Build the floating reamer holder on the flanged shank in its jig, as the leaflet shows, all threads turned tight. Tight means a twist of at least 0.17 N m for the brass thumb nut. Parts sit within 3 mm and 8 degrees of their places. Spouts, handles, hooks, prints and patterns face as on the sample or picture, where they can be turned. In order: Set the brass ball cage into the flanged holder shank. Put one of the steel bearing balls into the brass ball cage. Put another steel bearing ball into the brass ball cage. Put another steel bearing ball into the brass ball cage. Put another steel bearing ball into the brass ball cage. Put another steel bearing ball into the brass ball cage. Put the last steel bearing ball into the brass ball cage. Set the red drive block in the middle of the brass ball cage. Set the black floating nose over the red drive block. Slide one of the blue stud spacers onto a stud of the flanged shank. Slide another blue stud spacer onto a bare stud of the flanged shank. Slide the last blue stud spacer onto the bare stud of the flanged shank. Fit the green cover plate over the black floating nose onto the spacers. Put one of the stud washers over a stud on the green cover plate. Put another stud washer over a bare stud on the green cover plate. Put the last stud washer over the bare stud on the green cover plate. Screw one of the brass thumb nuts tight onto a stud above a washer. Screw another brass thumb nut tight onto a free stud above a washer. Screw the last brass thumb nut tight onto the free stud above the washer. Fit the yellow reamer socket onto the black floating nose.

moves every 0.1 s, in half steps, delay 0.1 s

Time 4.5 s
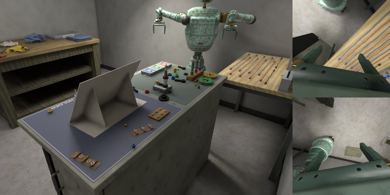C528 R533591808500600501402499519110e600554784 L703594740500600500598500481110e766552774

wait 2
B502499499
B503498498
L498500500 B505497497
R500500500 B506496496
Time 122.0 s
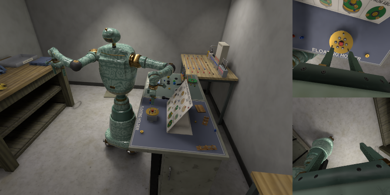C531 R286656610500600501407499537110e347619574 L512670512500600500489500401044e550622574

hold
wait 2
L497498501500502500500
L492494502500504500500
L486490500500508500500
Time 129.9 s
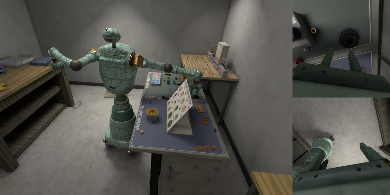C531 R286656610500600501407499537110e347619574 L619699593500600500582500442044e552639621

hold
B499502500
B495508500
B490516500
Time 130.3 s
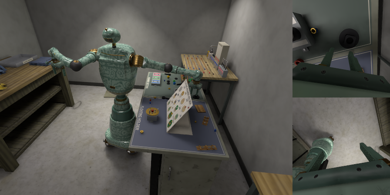C531 R287657610500600501407500537110e349619574 L620698593500600500582500442044e554639621

B487520500
B487519500
B491513500
hold
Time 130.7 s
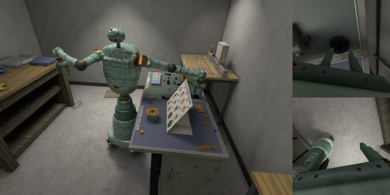C531 R298656612499600501407499537110e358619576 L630699595500600500582500442044e563639623

hold
hold
hold
hold
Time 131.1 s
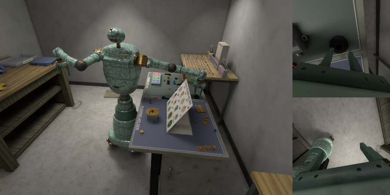C531 R297656612500600501407499537110e358619576 L629699595500600500582500442044e563639623

hold
hold
hold
hold
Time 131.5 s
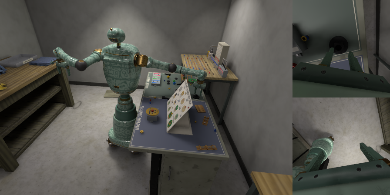C531 R297656612500600501407499537110e358619576 L629699595500600500582500442044e563639623

L497506508
L493512515500498500500
L493516515
L496520509
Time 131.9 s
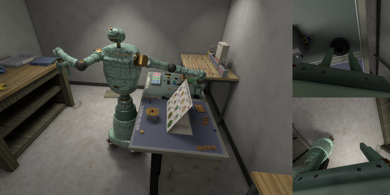C531 R297656612500600501407499537110e358619576 L629701597500600500582500443044e562641625

L498522503
L500518500
L500514500
L499512502
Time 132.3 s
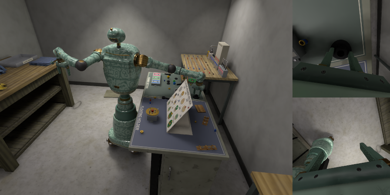C531 R297656612500600501407499537110e358619576 L628705597500600500582500443044e561643624

L499508502
hold
hold
L500498500500498500460
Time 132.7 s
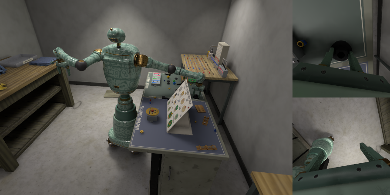C531 R297656612500600501407499537110e358619576 L628706598500600500582500443044e561643624

L500498500500498500460
L500500500500500500469
hold
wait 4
L500484500
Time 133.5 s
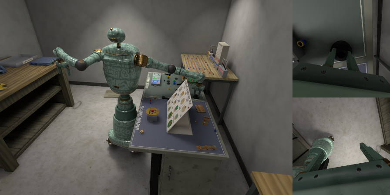C531 R297656612500600501407499537110e358619576 L628706598500600500582500443032e561643624

L500466500
L498438499
L495414497
L483400486500496500500
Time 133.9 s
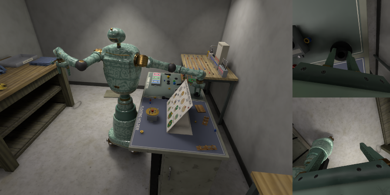C531 R297656612500600501407499537110e358619576 L628694597500600500583500444032e562638628

L470398473500494500500
L461400465500492500500
L460400459499488502500
L459402457499486502500
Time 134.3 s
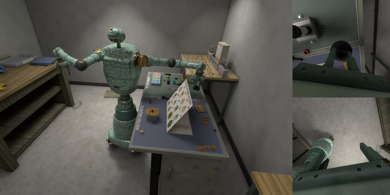C531 R297656612500600501407499537110e358619576 L620673591501600500586500449032e562626634

L461402453499486502500e503434499
L460404451500484500500e504432491
L460406448500482500500e503426485
L455408445499482502500e500424481
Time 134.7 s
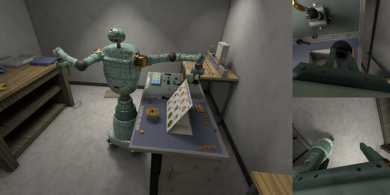C531 R297656612500600501407499537110e358619576 L612653580501600500592500460032e563611632

L452414442499482502500
L444422440500482500500
L437432435500482500500
L426448433499484502500
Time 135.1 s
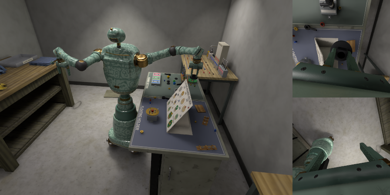C531 R297656612500600501407499537110e358619576 L600636567500600501596500473032e562595627

L418464432499488502500e492460476
L411482435497492501500
L410500437499494502500
L408514440
